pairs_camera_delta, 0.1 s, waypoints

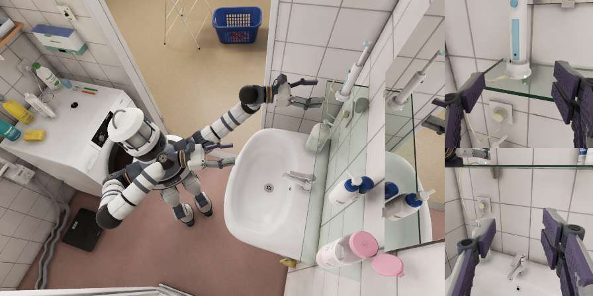R 24 20 878, 99 -11 -3, 9 87 -49, 54. L 321 -193 845, 100 -3 -5, 1 87 -49, 78. Camera 2053, -9 -48 -87

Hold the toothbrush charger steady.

R: position x=+0 y=+0 z=+0 rotation rx=-0.1 ry=+0.2 rz=-0.1 | L: position x=-9 y=+0 z=+0 rotation rx=-0.1 ry=-0.3 rz=+0.1
